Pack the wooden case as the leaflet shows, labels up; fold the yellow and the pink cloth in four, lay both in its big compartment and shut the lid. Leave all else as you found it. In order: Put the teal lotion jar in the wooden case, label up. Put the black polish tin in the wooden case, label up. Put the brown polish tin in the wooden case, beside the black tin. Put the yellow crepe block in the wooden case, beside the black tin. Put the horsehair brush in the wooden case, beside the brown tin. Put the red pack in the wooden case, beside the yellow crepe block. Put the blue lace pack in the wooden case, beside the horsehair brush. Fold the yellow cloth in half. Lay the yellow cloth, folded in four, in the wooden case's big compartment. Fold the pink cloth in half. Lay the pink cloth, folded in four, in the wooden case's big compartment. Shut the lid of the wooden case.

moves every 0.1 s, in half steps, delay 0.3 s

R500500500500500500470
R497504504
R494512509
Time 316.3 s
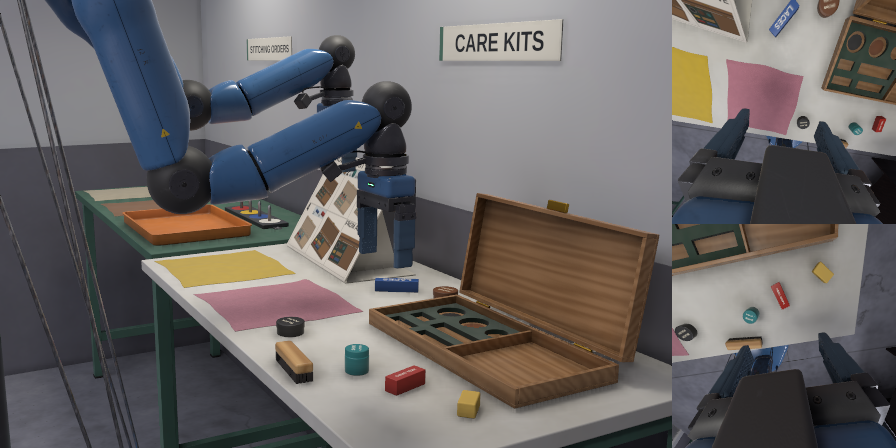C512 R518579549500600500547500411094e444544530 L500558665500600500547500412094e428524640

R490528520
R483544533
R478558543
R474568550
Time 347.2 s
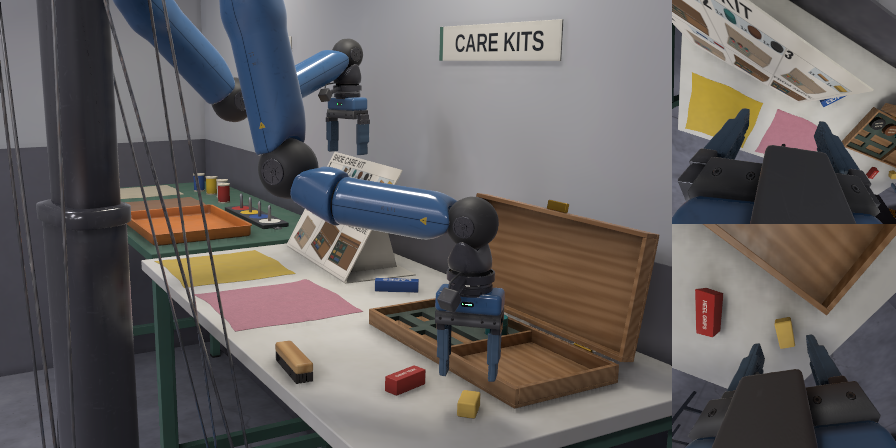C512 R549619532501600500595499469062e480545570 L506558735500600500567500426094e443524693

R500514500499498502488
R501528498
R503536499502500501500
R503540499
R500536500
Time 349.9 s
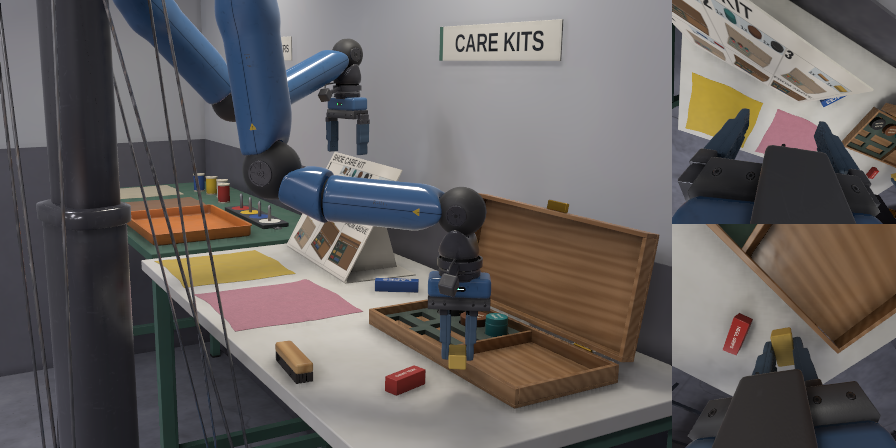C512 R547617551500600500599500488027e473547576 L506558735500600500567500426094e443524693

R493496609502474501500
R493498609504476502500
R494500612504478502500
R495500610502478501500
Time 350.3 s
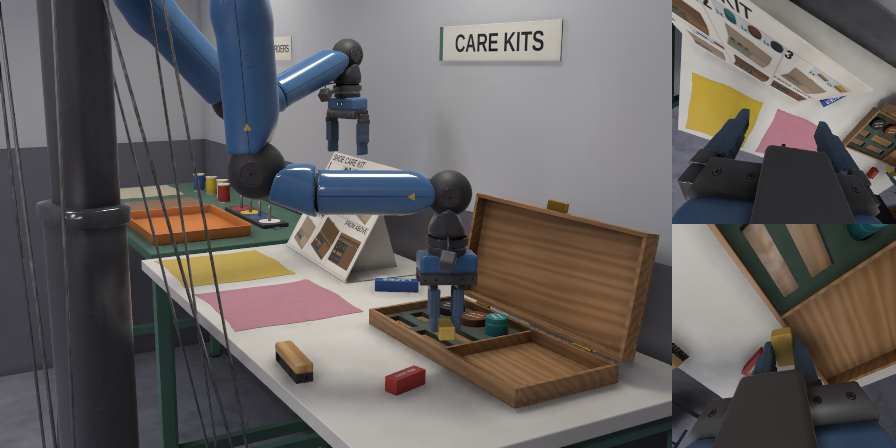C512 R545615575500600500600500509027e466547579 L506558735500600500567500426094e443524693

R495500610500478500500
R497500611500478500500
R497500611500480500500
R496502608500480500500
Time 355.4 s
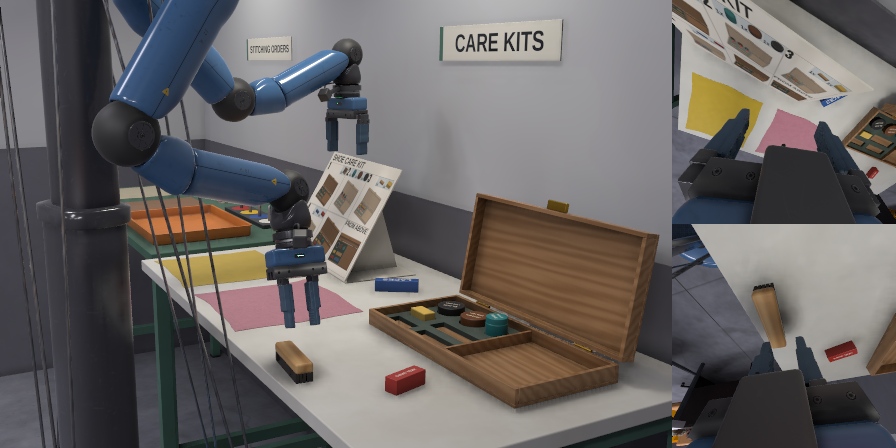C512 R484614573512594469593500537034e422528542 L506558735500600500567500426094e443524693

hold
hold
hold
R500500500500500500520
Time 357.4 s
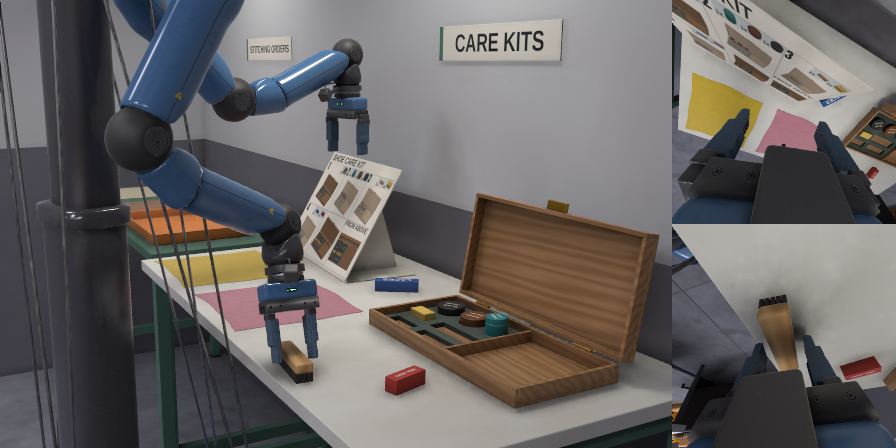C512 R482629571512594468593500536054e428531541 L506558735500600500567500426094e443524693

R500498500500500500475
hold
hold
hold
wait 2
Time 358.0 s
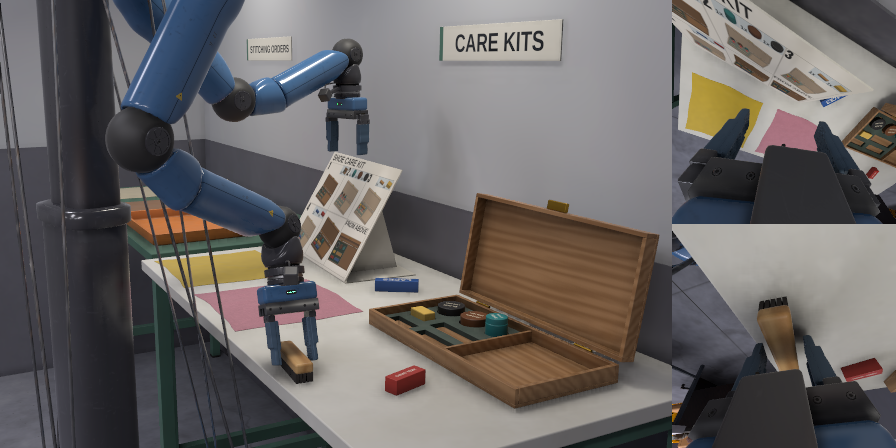C512 R482629571513594468593500537054e428531541 L506558735500600500567500426094e443524693

R500494500
R500482500
R511470505500500500496
R531458514
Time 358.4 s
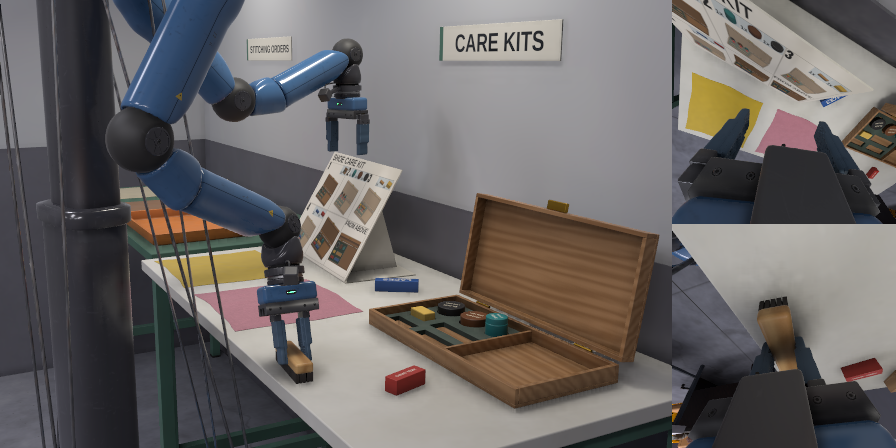C512 R482629571513594468593500537031e428531541 L506558735500600500567500426094e443524693

R555460528499498502500
R577470538
R591480542498498499500
R592486543500498500500
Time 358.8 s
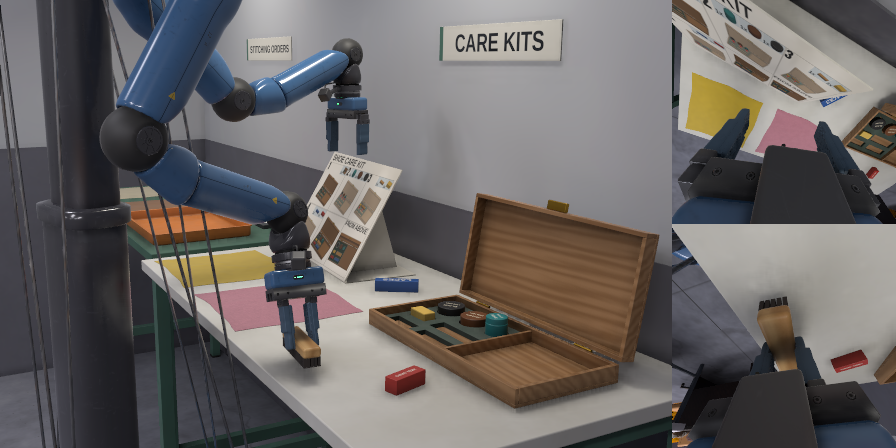C512 R486622573512594468593500537031e425531544 L506558735500600500567500426094e443524693

R592488543500496500500
R592486543
R592486543501496498500
R591486542501496498500
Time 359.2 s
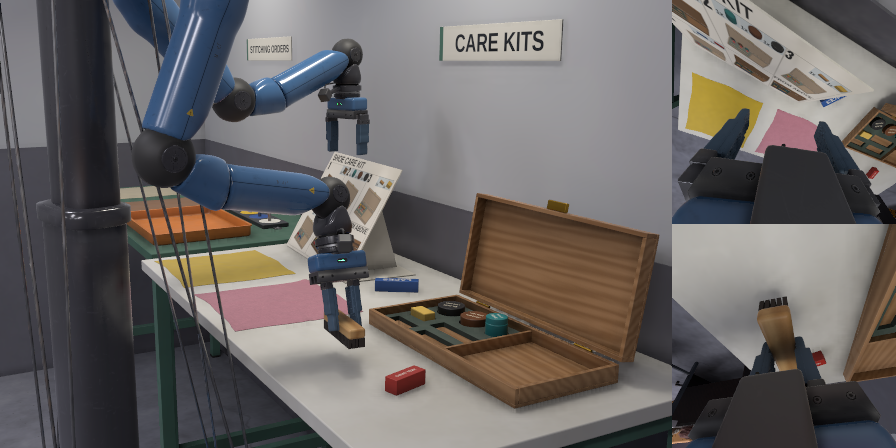C512 R506618583512594468592501538031e432539558 L506558736500600500567500426094e443524693

R590486544500496500500
R592488545500494500500
R592492543
R592496543501496498500
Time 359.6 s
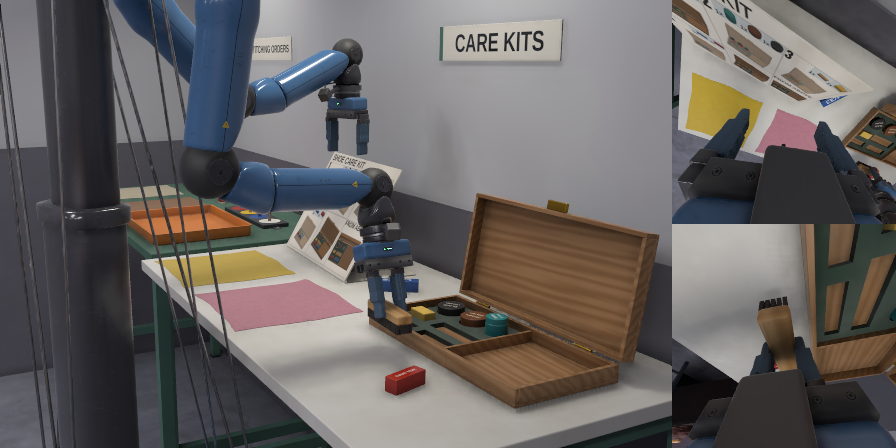C512 R526615592514594468591500541031e448545570 L506558735500600500567500426094e443524693

R587506541501494498500
R576520535
R553532525500498500500
R524538511
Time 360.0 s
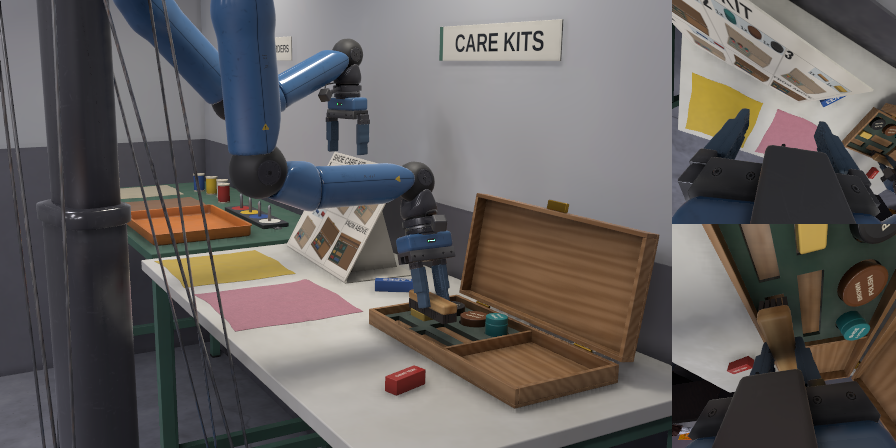C512 R547614602515594469590500545031e467547581 L506558735500600500567500426094e443524693

R504530502
R498514499
R498504499
hold
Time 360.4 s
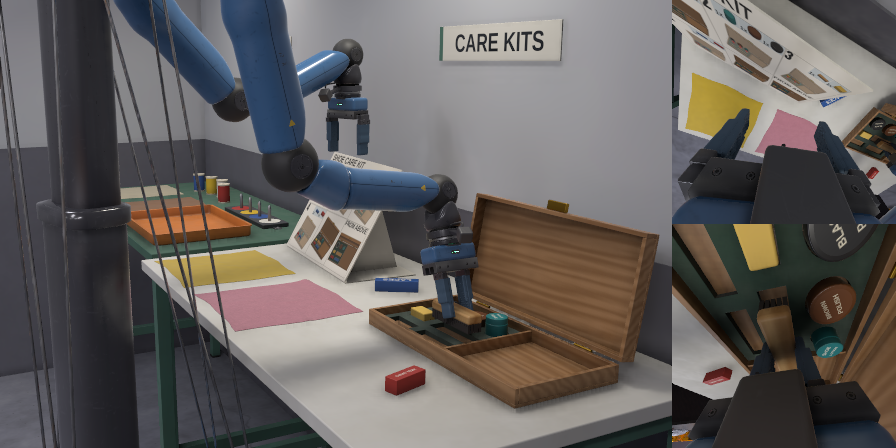C512 R557621606515594469589501546031e479546587 L506558736500600500567500426094e443524693

hold
hold
R498508499
R496516498
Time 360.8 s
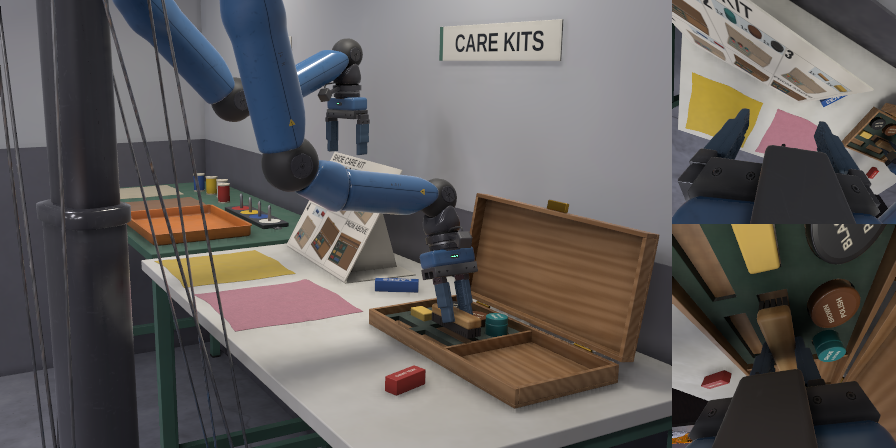C512 R556622606516594469589500546031e480545588 L506558735500600500567500426094e443524693

R498518499
R500516500
R500512500
hold
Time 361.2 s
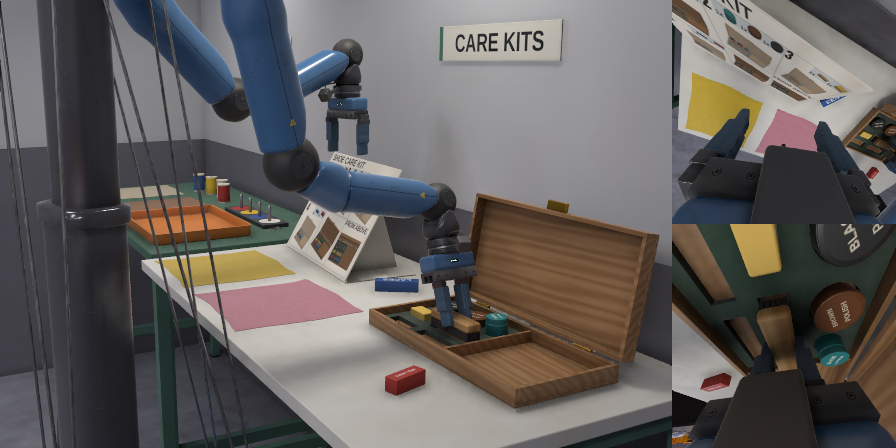C512 R556625606515594469589501546031e480545588 L506558735500600500567500426094e443524693

R500500500
hold
hold
R498500499500498500510
R500500500500498500507
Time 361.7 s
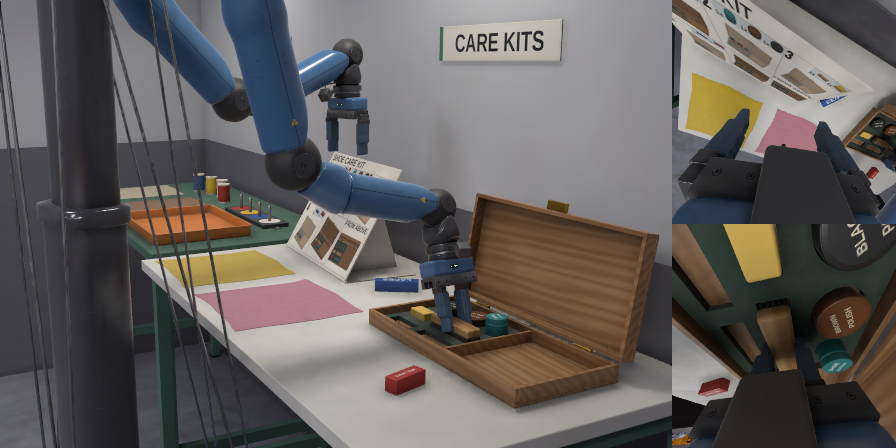C512 R556627606516594469589500546031e481545588 L506558735500600500567500426094e443524693

hold
hold
hold
hold
R498492499
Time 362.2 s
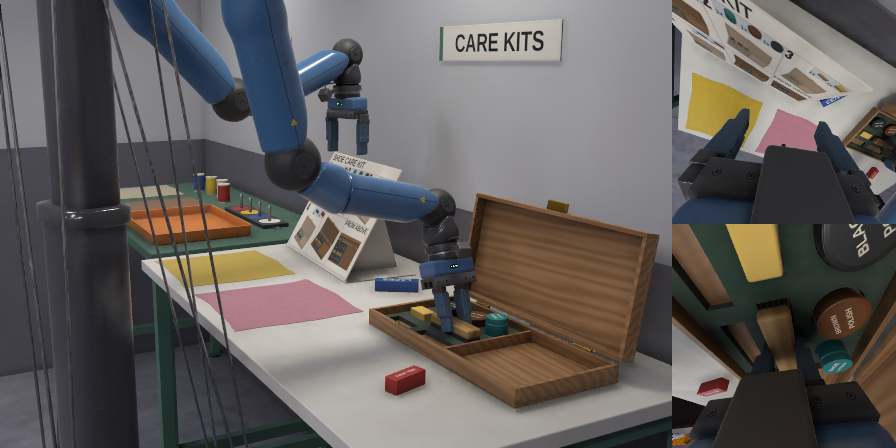C512 R556627606516594469588500547031e481545588 L506558735500600500567500426094e443524693

R498480499
R496464494500504500500
R493450486500510500500
R486452474500518500500
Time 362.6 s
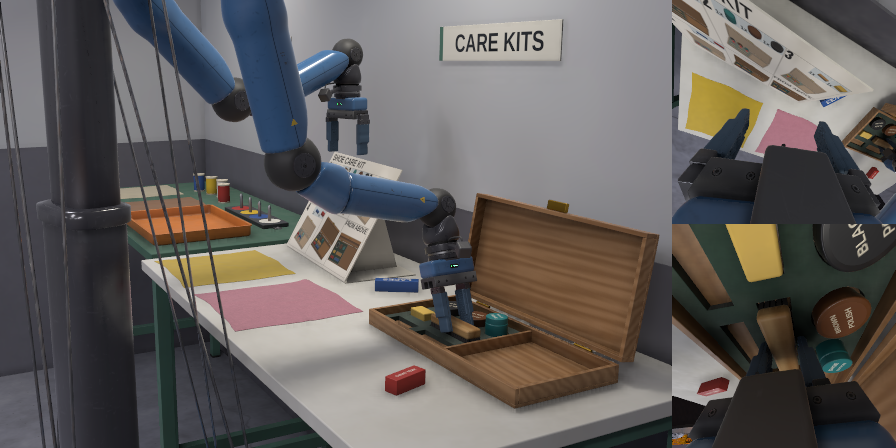C512 R556627606516594469588500547038e481545588 L506558735500600500567500426094e443524693

R477468460500528500500
R472482452500534500500
R472490447500538500500
R471494449500538500500
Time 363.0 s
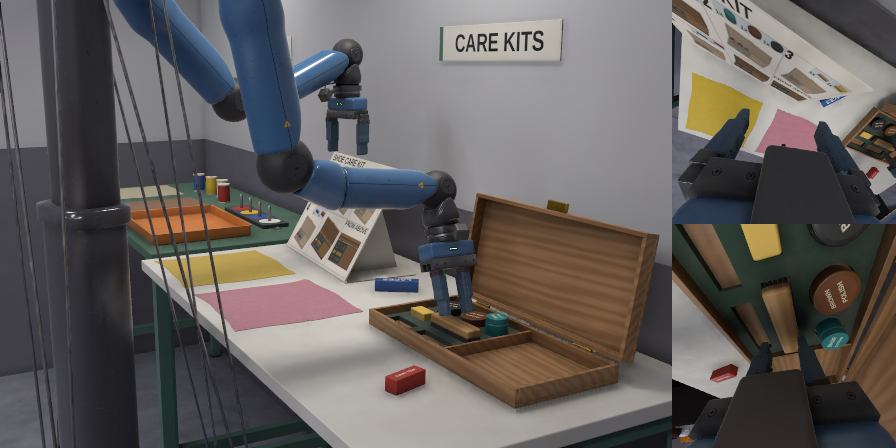C512 R555617603514594468592500540038e477546586 L506558735500600500567500426094e443524693

R471494449500536500500
R471494449499536502500
R471494449500536500500
R471494449500536500500
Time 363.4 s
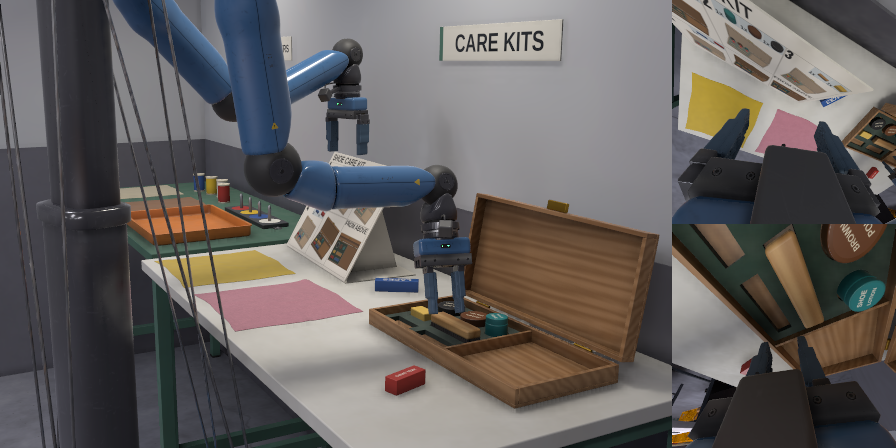C512 R548614592505594467599500513038e472547582 L506558735500600500567500426094e443524693

R470496451498536499500
R472496452498536499500
R470496451499536502500
R472494452499536502500
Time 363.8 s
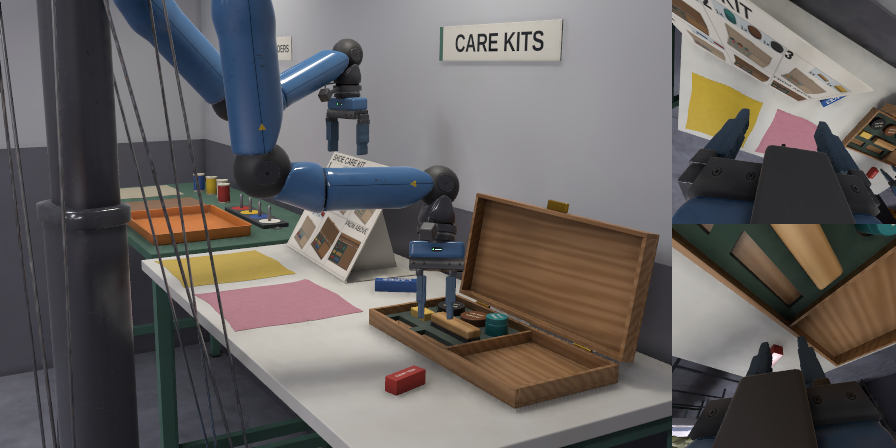C512 R542613580495594467599500485038e468547580 L506558735500600500567500426094e443524693

R473494450500536500500
R471496449500536500500
R470498451500536500500
R473504454498536499500
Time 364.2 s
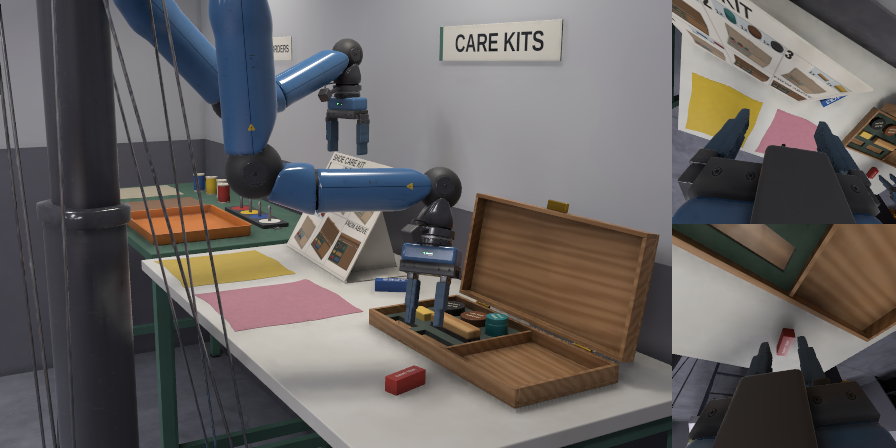C512 R535612570486594469591500458038e465547579 L506558735500600500567500426094e443524693

R475510455497536501500
R478520461499528502500
R486528474500518500500
R493526488498510499500
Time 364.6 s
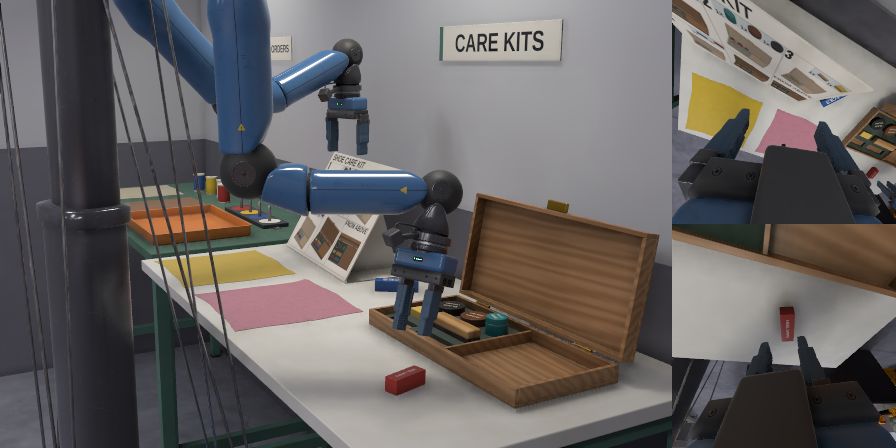C512 R529612559478594475576500435038e463547579 L506558735500600500567500426094e443524693

R497514496
R500504500500500500500
hold
hold
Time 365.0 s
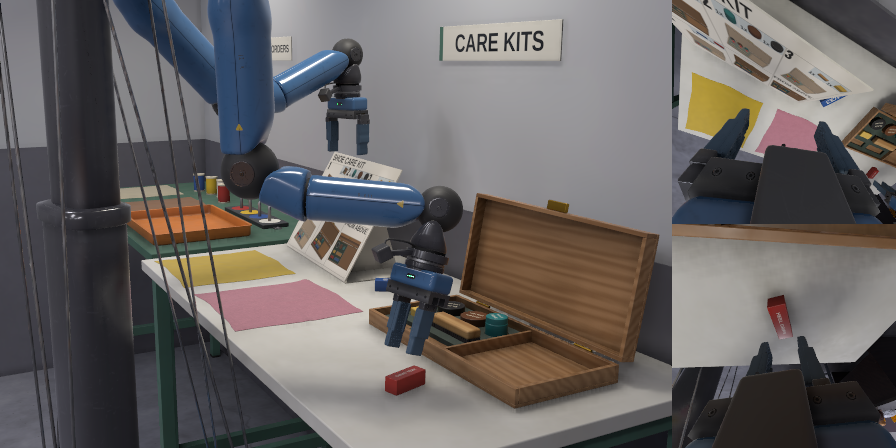C512 R526618553474594478564500423038e464547579 L506558735500600500567500426094e443524693

R500504500500496500510
R500512500500494500500
R500524500500494500500
R500534500500492500500
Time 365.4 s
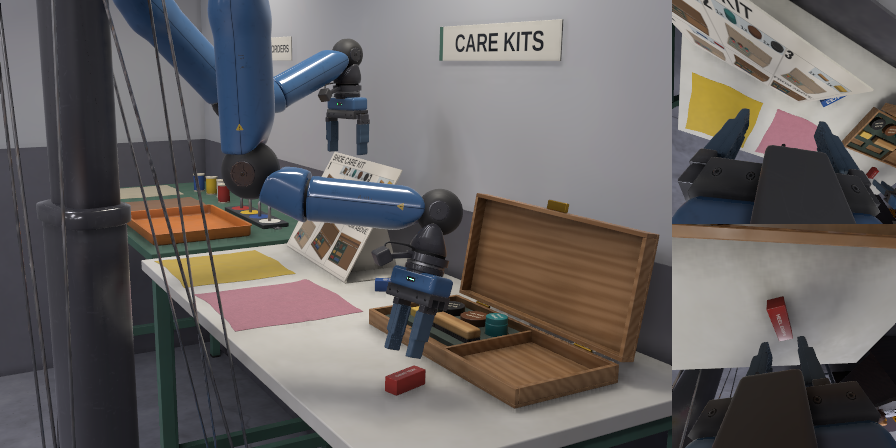C512 R526618553474594478564500423038e464547579 L506558735500600500567500426094e443524693

R500534500
R500530500
R500524500
R500518500
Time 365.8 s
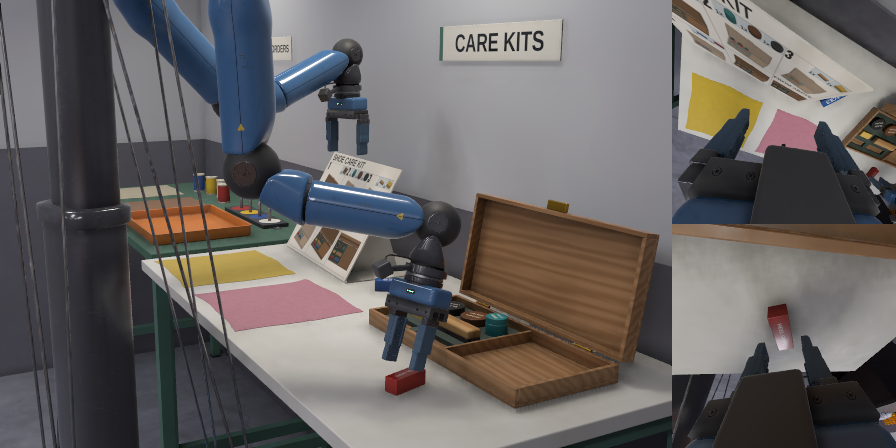C512 R526624553475594477568500427048e464547579 L506558735500600500567500426094e443524693

R500510500
hold
hold
hold
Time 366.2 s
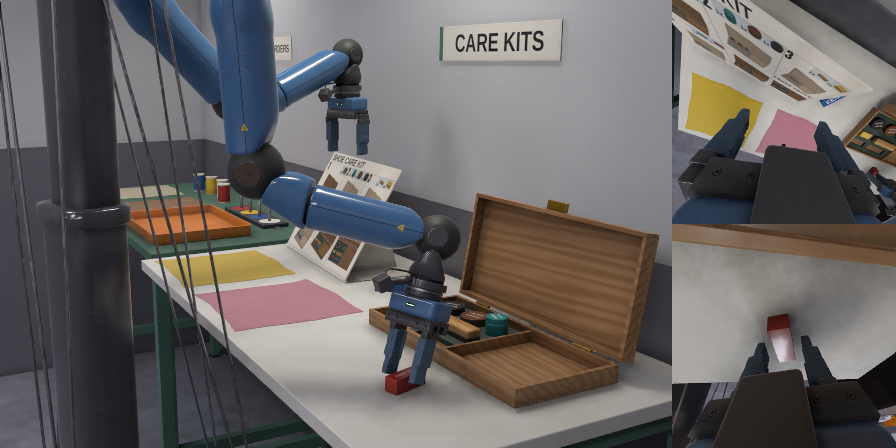C512 R526629553475594477569500427048e466547579 L506558735500600500567500426094e443524693

R500500500500500500474
hold
hold
hold
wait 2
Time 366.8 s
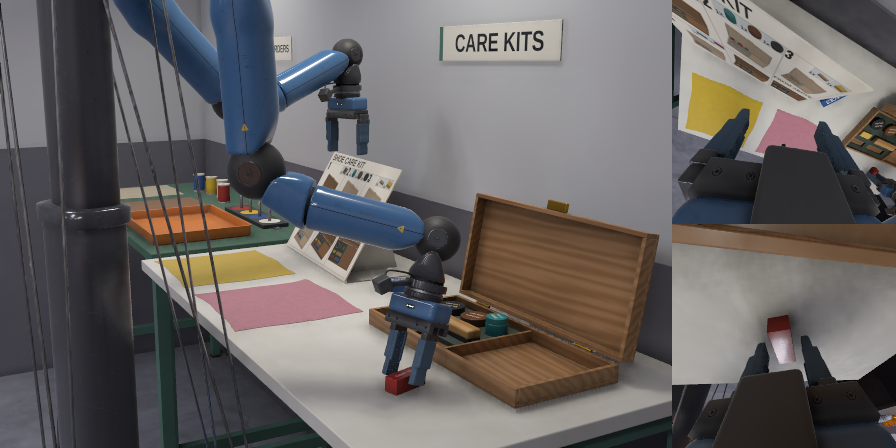C512 R526630553475594477569500427040e466547579 L506558735500600500567500426094e443524693

R500494500
R498486499
R498474499
R501456498500498500500
R500452496500494500500
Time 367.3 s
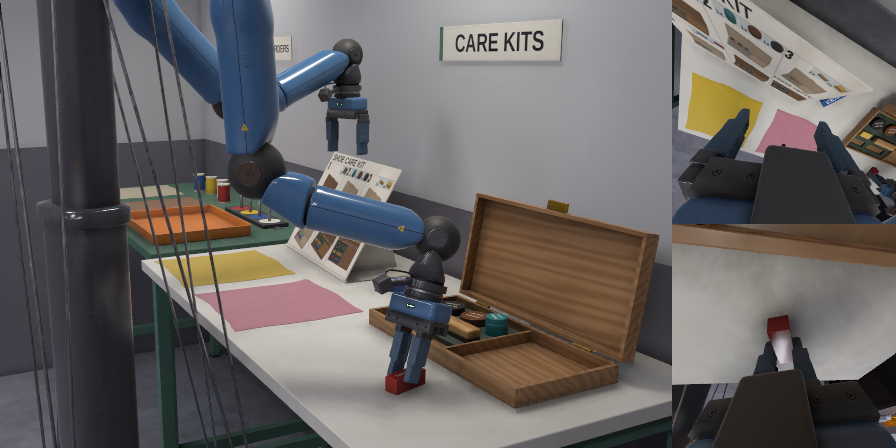C512 R526629553475594477568500427025e466547579 L506558735500600500567500426094e443524693

R499462488500486500500
R498474486499484502500
R501486489499490502500
R501494494500494500500
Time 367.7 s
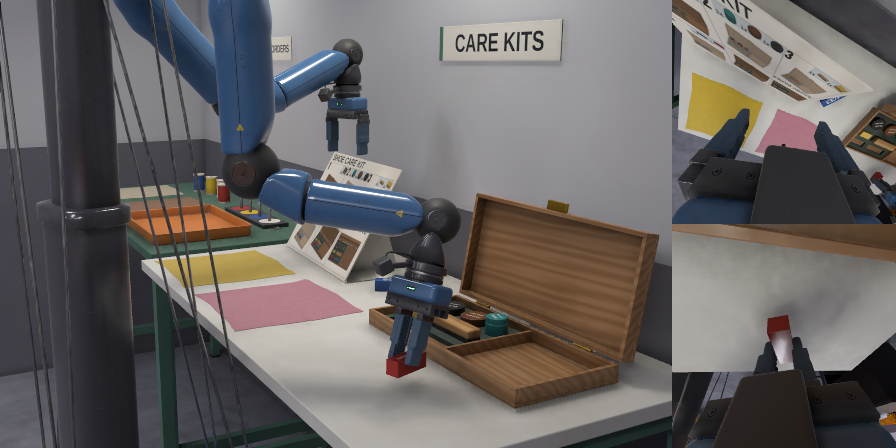C512 R526621552476594476570500429025e463547579 L506558735500600500567500426094e443524693

hold
hold
hold
B500503502
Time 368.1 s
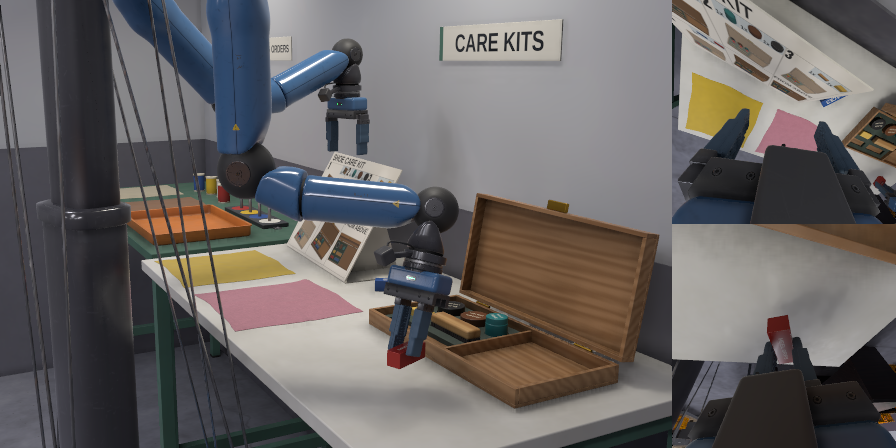C512 R526617550478594474576500435025e462547580 L506558735500600500567500426094e443524693

B500510506
B501522513
B501534520
B501544527
B501550531
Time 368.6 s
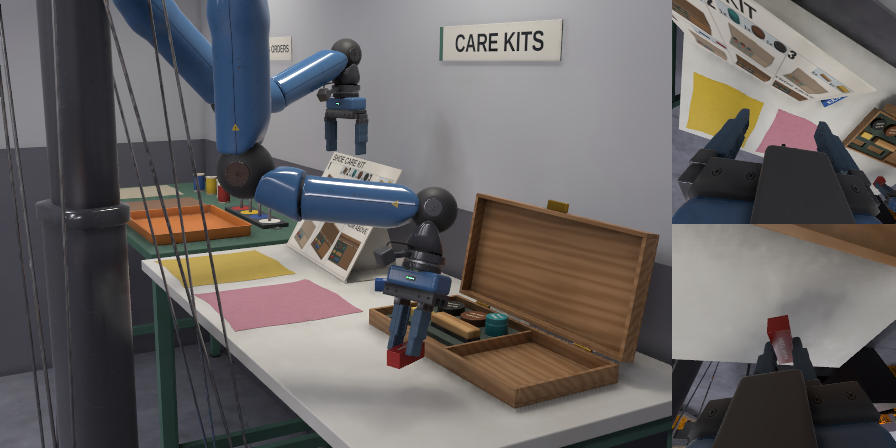C512 R526618552478594474577500436025e461547581 L505558737500600500568500426094e441524695

B501555534
B501558535
B501559536
B501556535
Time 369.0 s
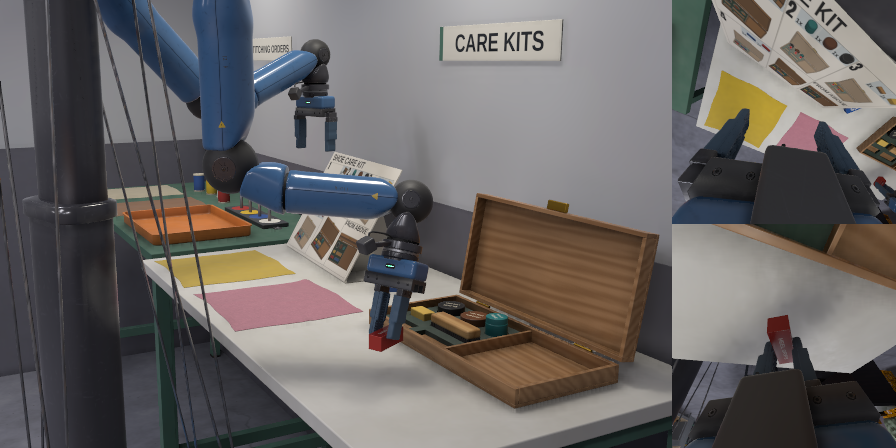C512 R518617574480594472581500442025e451547598 L482558757500600500573500432094e422524710

B501551532
B501545528
B501537523
B501527517
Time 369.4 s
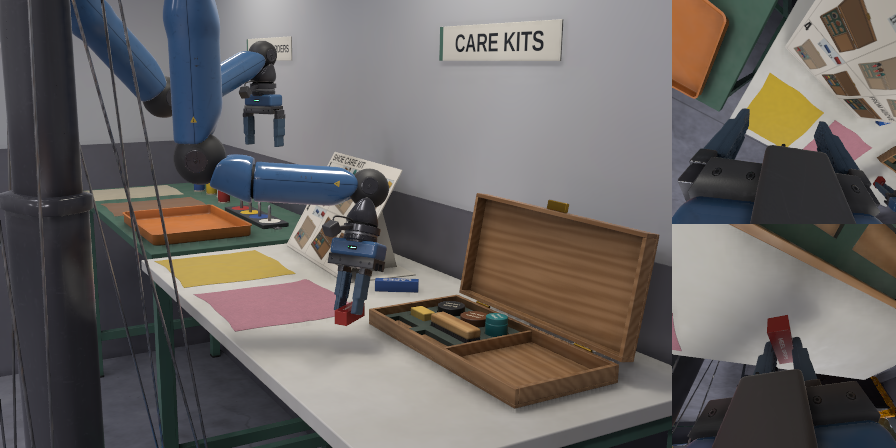C512 R503617605483594470587500451025e434547622 L447558784500600500580500440094e394524730

B501515510
hold
hold
hold
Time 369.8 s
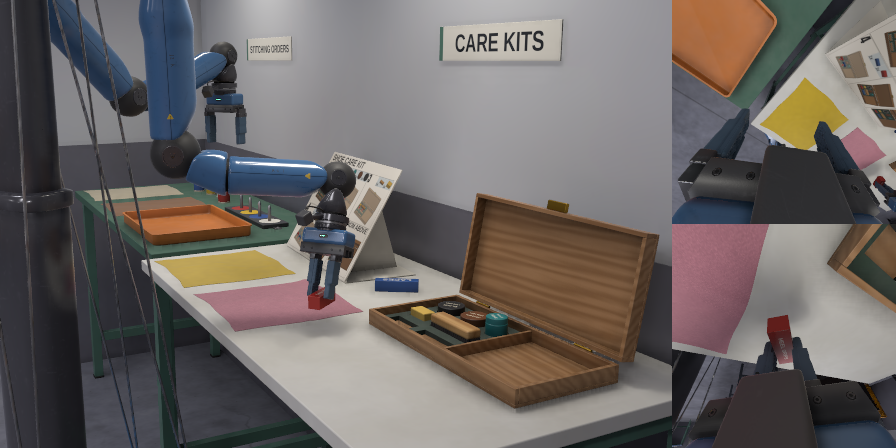C512 R490617625486594469591499458025e422547636 L422559799501600499584499446094e373524741

hold
hold
hold
hold
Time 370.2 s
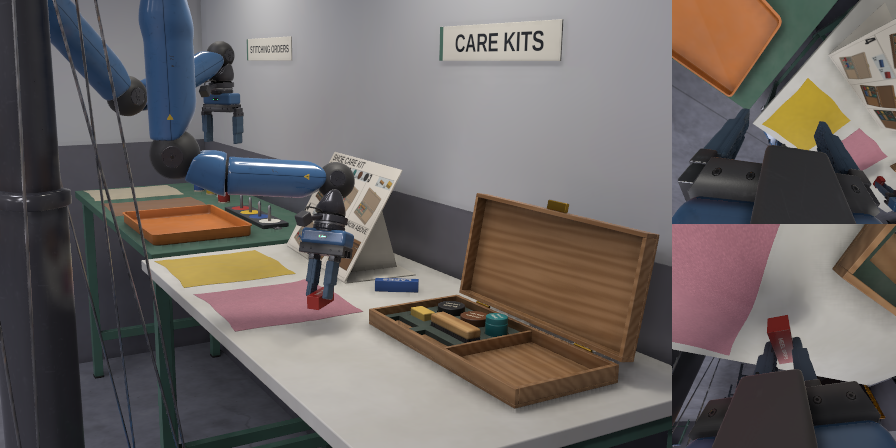C512 R491617626486594469591500458025e421547637 L422558799500600500584500447094e372524741

hold
hold
hold
R510498498500496500500
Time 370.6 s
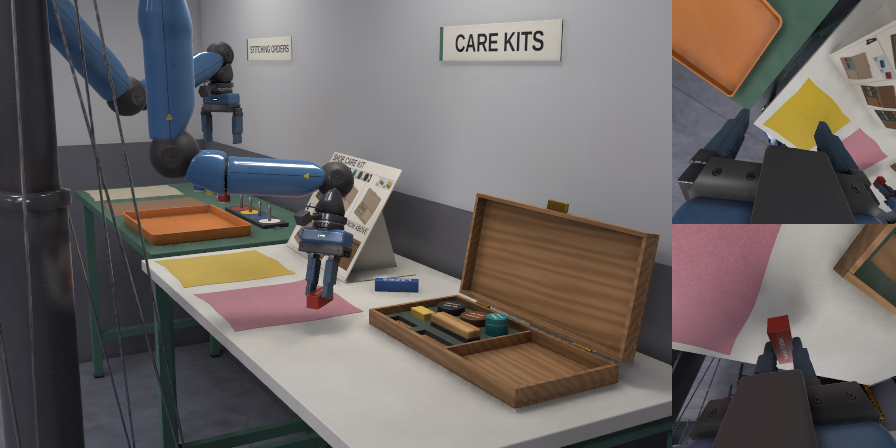C512 R490617626486594469591500458025e421547637 L421558800500600500585499447094e372524741

R520494499500492500500
R539492497500484500500
R561490494501476498500
R579490491501470498500
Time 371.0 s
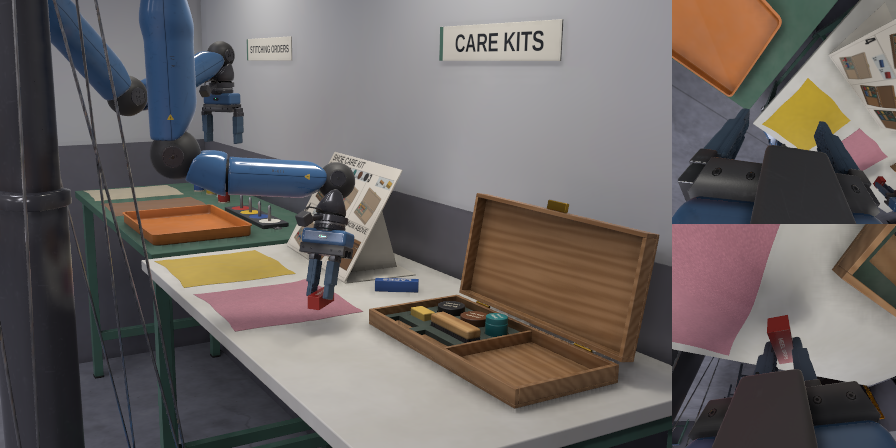C512 R492617626486594469591500459025e421547637 L422558799500600500585500447094e372524741

R589490489500466500500
R583492489500466500500
R567494492500466500500
R552494495500466500500
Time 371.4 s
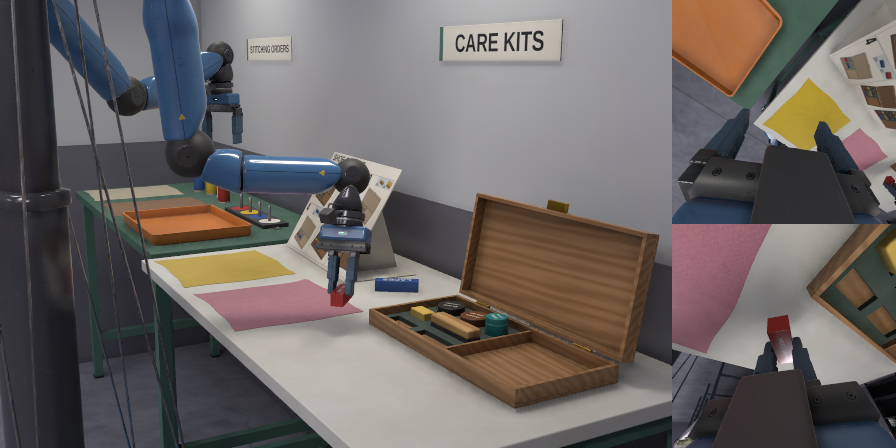C512 R504615625492594467597500475025e430547638 L421558799500600500585500447094e372524741

R542494497500466500500
R537496497501466498500
R535498496500466497500
R532502496498466499500
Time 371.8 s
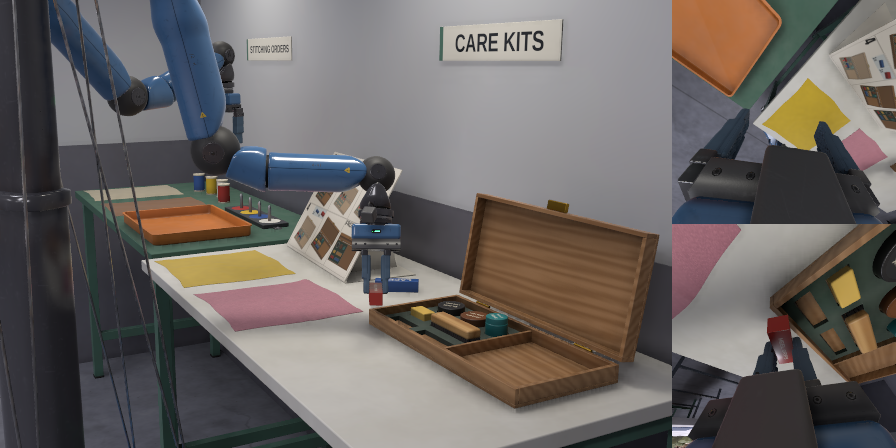C512 R520614623500594466600501502025e441546638 L422558799500600500585500447094e372524741

R531508498500466500500
R528518498500470500500
R523528498498474499500
R514534499498484499500
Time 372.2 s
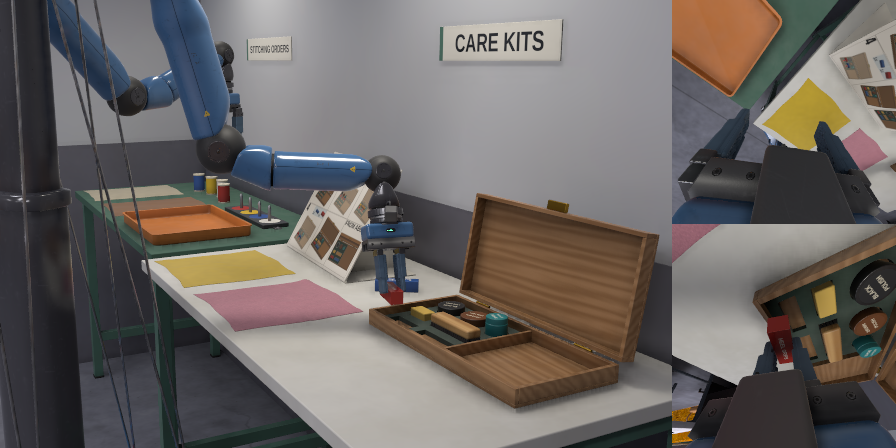C512 R528614622509594467596500528025e444545638 L421558799500600500585500447094e372524741

R504534501500494500500
R500522500
R498508499
R500500500
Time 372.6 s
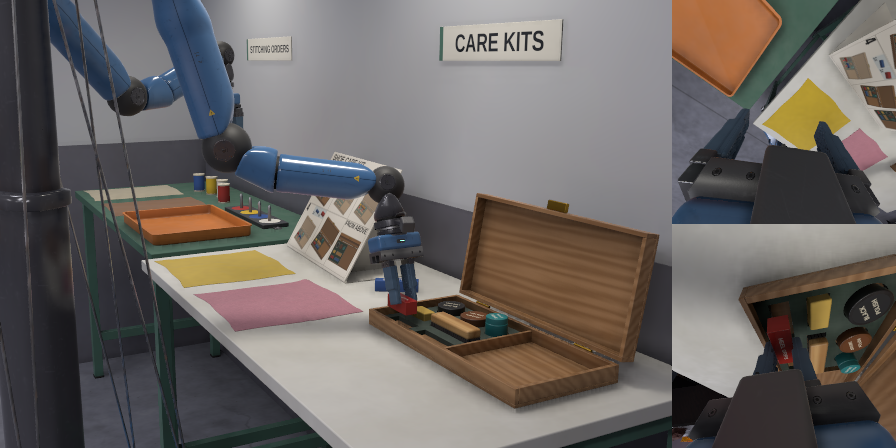C512 R533620622515594469589501545025e446544638 L422558799500600500585500447094e372524741

hold
hold
hold
hold
hold
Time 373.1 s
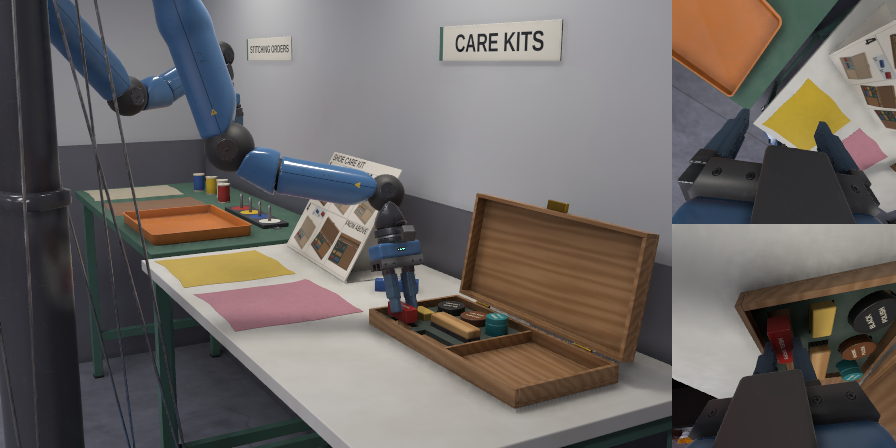C512 R533623622515594469589501546025e447544638 L421558799500600500585500447094e372524741

hold
R499500502
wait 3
R502508501
R502516501
R500518503
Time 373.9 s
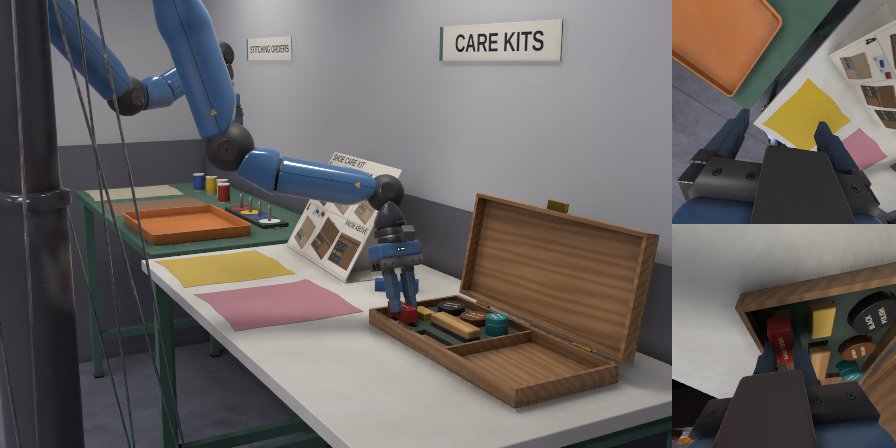C512 R533623622515594469589501546025e447544638 L422558799500600500585500447094e372524741

R502518501
R500512500
hold
hold
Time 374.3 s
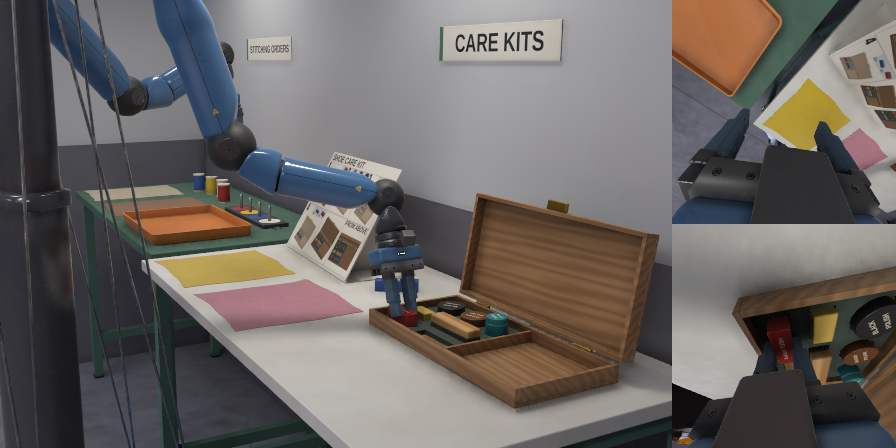C512 R533626623515594469589501546025e449544638 L422558799500600500585500447094e372524741

R500500500501500498507
hold
hold
hold
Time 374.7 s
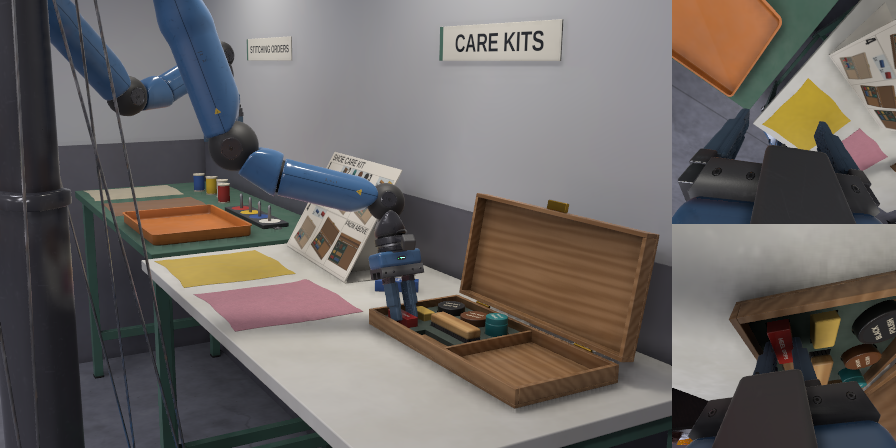C512 R533627623515594469589500546025e449543638 L422558799500600500585500447094e372524741

R498498499
R498488499
R499476504
R501462517500494500500
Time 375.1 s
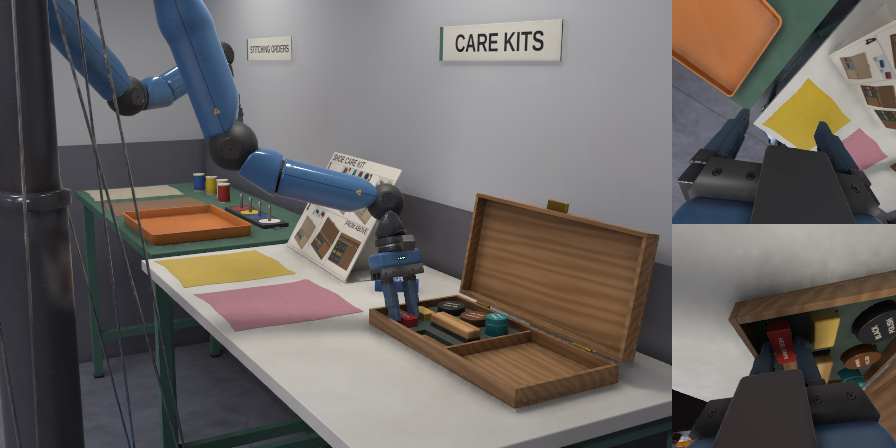C512 R533627623516594470589500546032e449543638 L422558799500600500585500447094e372524741

R503454534500486500500
R503462555500476500500
R503476574500470500500
R506486582500466500500
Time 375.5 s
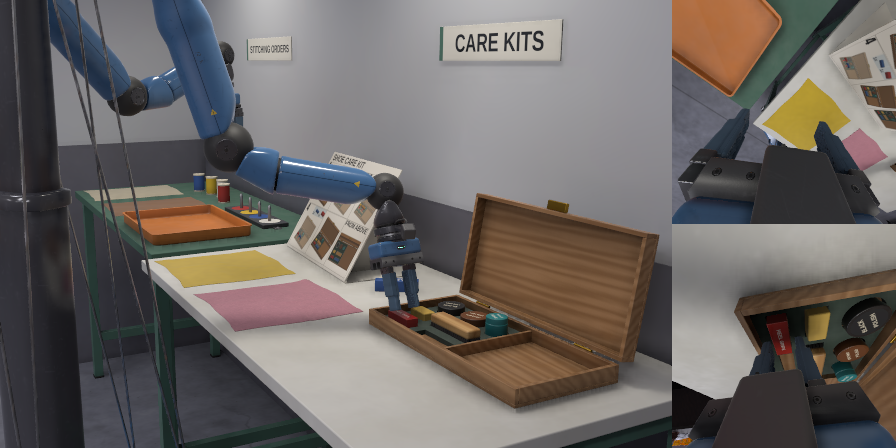C512 R533621625517594470587500549032e447544638 L422558799500600500585500447094e372524741

R505490583500466500500
R505490583500466500500
R503492582502466501500
R505492580502466501500
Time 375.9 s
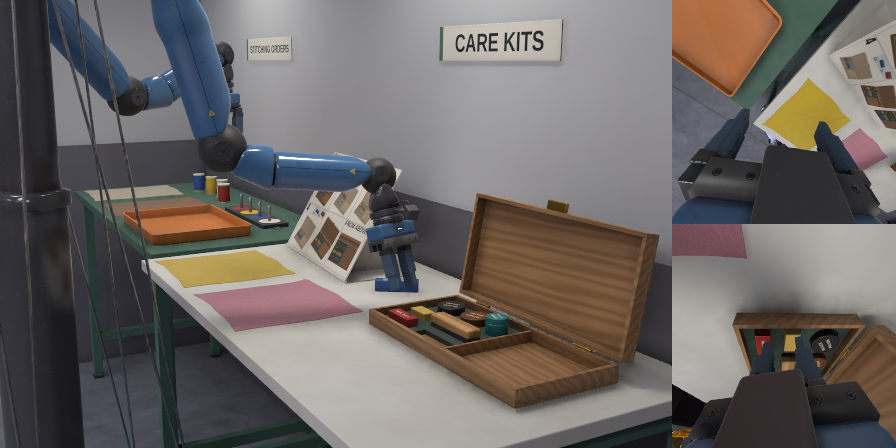C512 R534616641523594475574500568032e444545641 L421558799500600500585500447094e372524741

R505492583500466500500
R505492583501466498500
R505492583503466500500
R503492582502466501500
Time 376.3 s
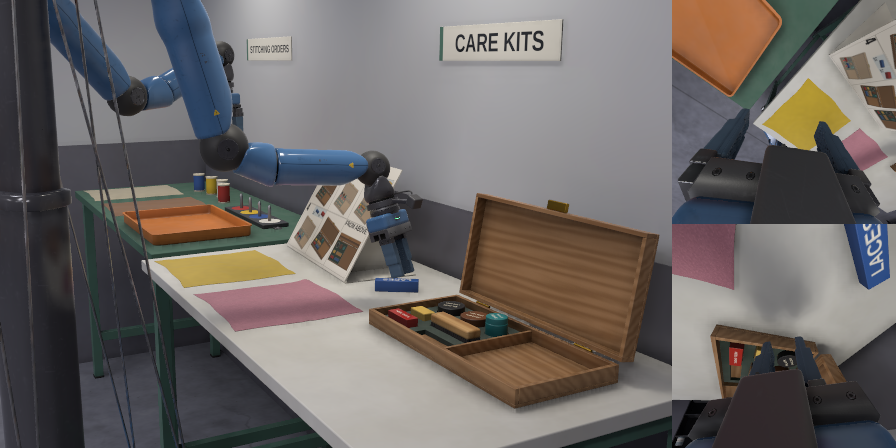C512 R535614660529594481554500584032e444545644 L422558799500600500585500447094e372524741

R503494582500468500500
R503504579501468498500
R503514571503470500500
R502524549502480501500
